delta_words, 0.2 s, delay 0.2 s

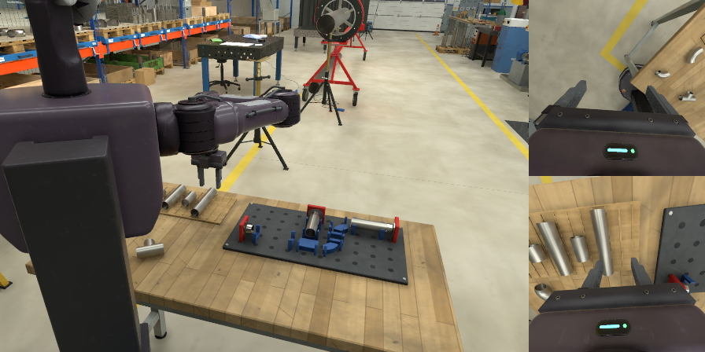R -172 601 1147, 0 100 0, 96 -1 -27, 50. L -783 403 929, 0 100 0, 95 0 32, 110. Base. Camera 713, 1 44 90, 100 -3 0

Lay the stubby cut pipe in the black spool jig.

R left 81 down 26 away 34 tipaway 0 L left 1 down 1 tipaway 0 B500500500
